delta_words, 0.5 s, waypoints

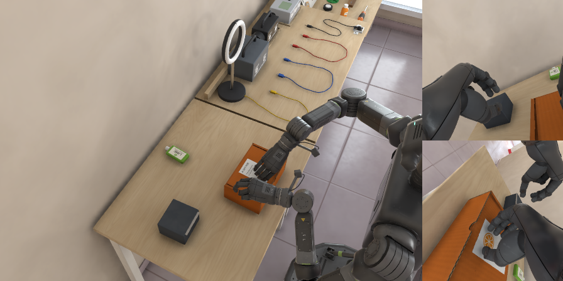R 192 1244 825, -35 92 14, -50 -6 -86, 30, tips 14 24 124, 21 69 125, 4 69 125, -13 70 121, -27 72 109. L 88 1178 708, -66 71 24, 70 70 -17, 18, tips 15 -30 124, 24 -63 126, 7 -63 125, -10 -41 66, -21 -39 60. Base. Camera 1347, -1 78 62, 100 1 0

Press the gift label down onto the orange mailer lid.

R right 5 up 30 away 10 tipaway 0 open 27t502485501i500514500m500514500r500513500l500512500 L left 1 tipaway 0 open 25t500514500i500486500m500486500r500500499l500500500 B500500500
